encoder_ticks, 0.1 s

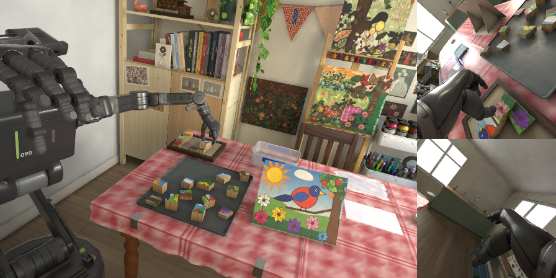R joints 139 26 -91 41 -90 49 -173, 749 -243 551, 63 8 -77, 76 15 63, 96, tips 15 -12 123, 21 106 124, 4 106 125, -13 107 122, -28 104 102. L joints 124 105 -101 68 104 -70 -43, 335 725 86, -1 1 -100, -100 5 1, 29, tips 15 -16 124, 16 -77 125, 6 -44 73, -9 -40 65, -21 -39 59. Torso joints 159. Base. Camera 1067 -407 702, -50 77 -41, 80 58 12
3625,2343,1013,2510,1025,2609,84,96,15,-12,123,21,106,124,4,106,125,-13,107,122,-28,104,102,3456,3248,901,2825,3235,1256,1560,29,15,-16,124,16,-77,125,6,-44,73,-9,-40,65,-21,-39,59,159,0,0,2048

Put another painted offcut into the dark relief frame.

3625,2344,1013,2510,1025,2609,84,96,15,-12,123,21,106,124,4,106,125,-13,107,122,-28,104,102,3454,3188,858,2849,3337,1221,1434,25,15,-17,124,16,-76,125,7,-44,74,-9,-40,66,-21,-39,59,159,0,0,2048
